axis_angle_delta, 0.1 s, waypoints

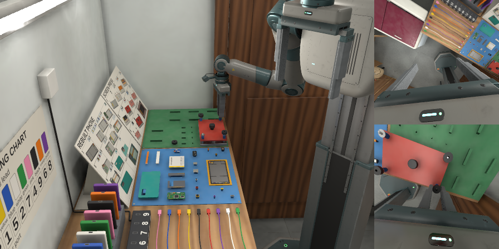R 39 -597 73, 0 0 -100, -46 -89 0, 26. L 499 154 562, 0 0 -100, 0 -100 0, 128. Base. Camera 1152 577 843, -54 -70 -46, -79 62 -2

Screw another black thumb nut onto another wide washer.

right position: 0.0 -0.1 -0.1; rotation: 0.00 0.00 1.00 11.5; gripper: 3.6
left position: 0.0 0.0 0.0
base: 0.0 0.0 0.0
